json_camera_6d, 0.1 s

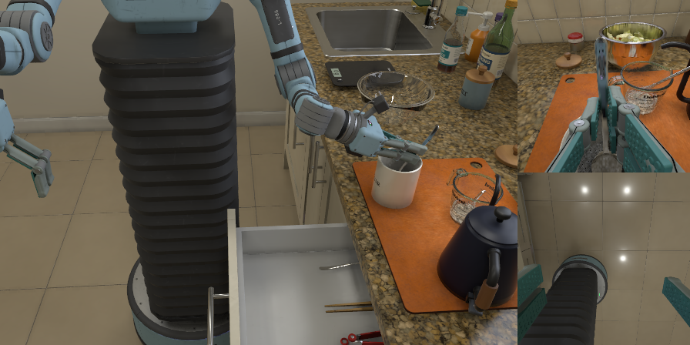R -396 27 728, -1 79 62, -100 4 -6, 120. L 317 -45 971, 92 27 30, 6 64 -76, 9. Camera 829, 1 -79 -61
{"right": {"position": [-0.396, 0.027, 0.728], "rotation": [0.066, 0.614, -0.786, -0.998, 0.036, -0.056], "gripper": 0.120}, "left": {"position": [0.317, -0.045, 0.971], "rotation": [0.398, -0.716, -0.574, 0.056, 0.643, -0.764], "gripper": 0.009}}

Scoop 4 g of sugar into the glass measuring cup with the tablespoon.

{"right": {"position": [-0.395, 0.027, 0.728], "rotation": [0.066, 0.614, -0.786, -0.998, 0.036, -0.056], "gripper": 0.120}, "left": {"position": [0.315, -0.042, 0.974], "rotation": [0.406, -0.718, -0.566, 0.055, 0.637, -0.769], "gripper": 0.000}}
